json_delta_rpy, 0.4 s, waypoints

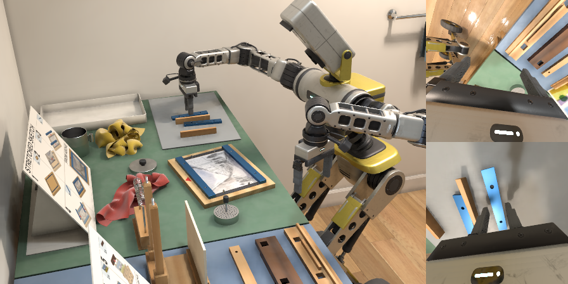R 373 -490 38, 0 0 -100, -17 -99 0, 35. L 391 345 149, 0 -1 -100, 98 22 0, 110. Base. Camera 1193 1332 933, -40 -79 -47, -88 47 -3

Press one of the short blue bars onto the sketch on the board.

{"right": {"position": {"x": -0.4, "y": 0.0, "z": -17.4}}, "left": {"position": {"x": -0.2, "y": 0.3, "z": -0.2}}, "base": {"forward": 0.0, "left": -0.1, "turn_left": 0.0}}
